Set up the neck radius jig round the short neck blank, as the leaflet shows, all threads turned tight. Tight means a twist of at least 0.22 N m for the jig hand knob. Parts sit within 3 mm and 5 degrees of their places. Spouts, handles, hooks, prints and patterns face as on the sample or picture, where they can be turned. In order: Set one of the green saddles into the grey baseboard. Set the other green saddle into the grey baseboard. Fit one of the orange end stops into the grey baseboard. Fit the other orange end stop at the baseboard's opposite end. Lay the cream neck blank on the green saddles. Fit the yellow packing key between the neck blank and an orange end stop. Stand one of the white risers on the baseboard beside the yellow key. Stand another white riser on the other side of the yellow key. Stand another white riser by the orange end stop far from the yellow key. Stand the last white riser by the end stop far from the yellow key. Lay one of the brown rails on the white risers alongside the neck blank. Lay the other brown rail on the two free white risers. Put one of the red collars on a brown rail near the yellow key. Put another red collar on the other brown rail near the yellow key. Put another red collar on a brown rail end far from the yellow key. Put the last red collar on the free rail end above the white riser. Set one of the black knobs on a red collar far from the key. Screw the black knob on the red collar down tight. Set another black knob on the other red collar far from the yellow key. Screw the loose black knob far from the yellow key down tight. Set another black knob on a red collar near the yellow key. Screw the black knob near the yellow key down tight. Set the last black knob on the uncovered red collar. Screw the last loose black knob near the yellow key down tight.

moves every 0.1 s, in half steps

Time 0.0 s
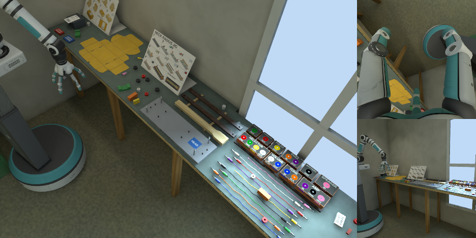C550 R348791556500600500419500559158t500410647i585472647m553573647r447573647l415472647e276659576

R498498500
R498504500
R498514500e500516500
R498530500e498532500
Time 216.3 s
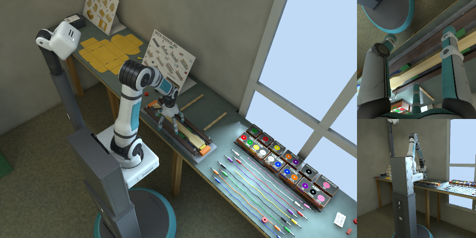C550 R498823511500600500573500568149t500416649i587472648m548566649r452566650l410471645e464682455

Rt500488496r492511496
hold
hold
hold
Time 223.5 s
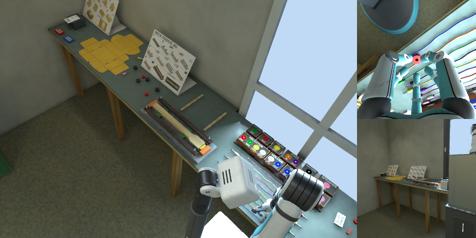C550 R624843377500600500573500568040t500472647i527491646m516523647r484523647l474491646e599688342

hold
hold
R500510498
R500522498
R500530498
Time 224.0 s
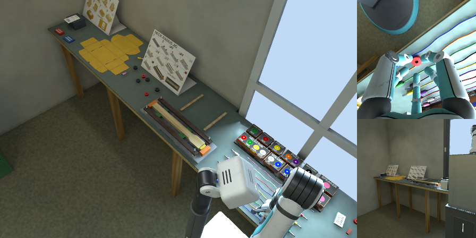C550 R624847377500600500573500568040t500472647i527491646m516523647r484523647l474491646e601689345

R500530498
R500526498
R499522496
hold
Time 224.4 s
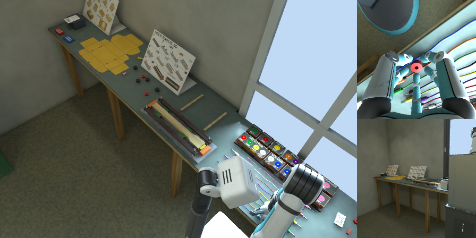C550 R624852377500600500573500568040t500472647i527491646m516523647r484523647l474491646e604693350

R502502498
hold
R500498498
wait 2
Rt500502500i499500500m499498500r501498500l501500500
Rt500506500i496501500m497495500r503495500l504501500
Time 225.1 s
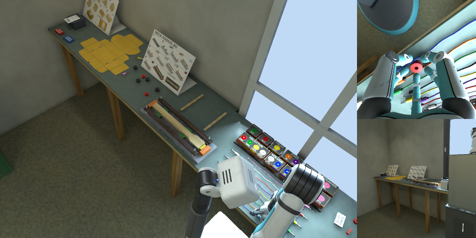C550 R624853377500600500573500569038t500473647i526491646m516522647r484522647l474491646e605694350

hold
Rt500506500i496502500m496495500r504495500l504501500
Ri496502500l504502500
Rt500503499i497501499m497497498r503497498l503501499
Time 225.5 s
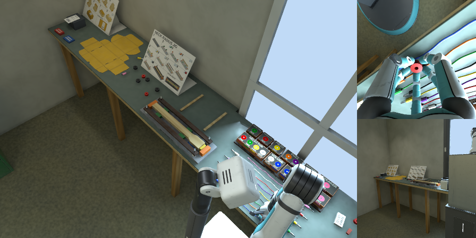C550 R624853377500600500573500569026t500479647i522493646m513517647r487517647l478493646e605694350

Rt500507497i491503496m494492495r506492495l509503496
Rt500508496i491503495m494491494r506491494l509503495
R500496498t500507497i494502497m495493496r504494497l507502497
R500480498t500506497i496501498l505502498
